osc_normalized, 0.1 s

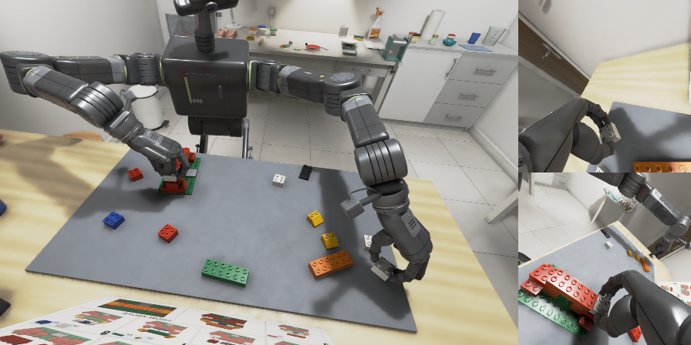R 493 -41 81, 0 0 -100, -2 100 0, 27, tips 15 25 124, 24 68 125, 7 67 126, -11 43 56, -22 42 51. L 732 450 73, 0 0 -100, -74 -67 0, 27, tips 15 -25 124, 24 -67 125, 6 -67 125, -10 -43 56, -22 -42 51. Base. Camera 965 172 525, -74 3 -68, -1 100 5

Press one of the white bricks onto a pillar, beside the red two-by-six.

[0.001, -0.001, -0.018, 0.000, 0.000, 0.000, 0.77, 0.010, 0.079, -0.038, -0.004, -0.041, -0.016, -0.002, -0.040, -0.019, -0.001, -0.004, 0.006, 0.000, 0.000, 0.000, 0.000, 0.000, 0.000, 0.000, 0.000, 0.000, 0.75, 0.000, 0.000, 0.000, 0.000, 0.000, 0.000, 0.001, -0.006, 0.000, 0.000, 0.000, 0.000, 0.000, 0.000, 0.000, 0.000, 0.000, 0.000]
